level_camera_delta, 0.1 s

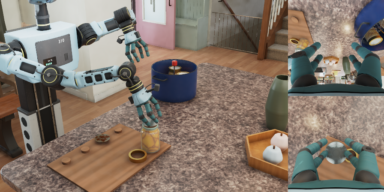R 26 649 1171, 46 87 -16, -29 -2 -96, 40, tips 18 -28 131, 19 29 131, -19 30 131, -19 -31 131. L -31 520 1558, 36 91 -22, 53 -1 85, 73, tips 19 45 131, 19 -45 131, -19 -45 131, -19 44 131. Base. Camera 808, -1 42 91, 100 2 0

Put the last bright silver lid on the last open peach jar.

R500504501500500500499t500500500i500500499m500471490r500528491 L500500500500500500499t500500500i500500500m500499500r500500500 B500500500
